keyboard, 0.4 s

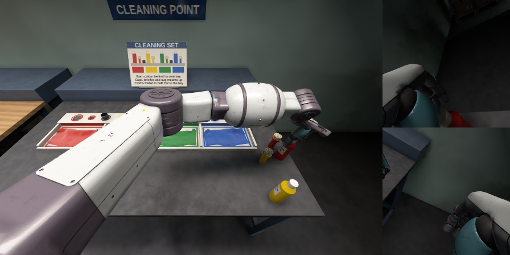R 747 376 223, 0 100 0, 20 0 98, 56, tips 22 20 153, 30 96 155, 6 96 154. L 471 492 396, 0 100 0, -89 0 -46, 68, tips 21 -14 153, 30 -102 154, 6 -102 154. Base. Head 0 46. Camera 635, 0 72 70, 100 0 0

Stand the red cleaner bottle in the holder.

R> x1 L> f9
